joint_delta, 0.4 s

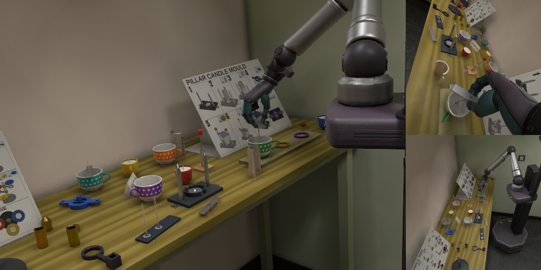R joints 90 53 57 115 -13 24 -71, 414 -196 140, 0 0 -100, 84 54 0, 14, tips 14 32 124, 23 61 125, 7 61 125, -10 43 56, -22 42 51. Torso joints 796. Base. Camera -1 1327 590, 36 -89 -29, -93 -35 -10

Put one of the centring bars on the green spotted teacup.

R488519480502491477497486t501512496i500493497m499494498r500500500l500500500
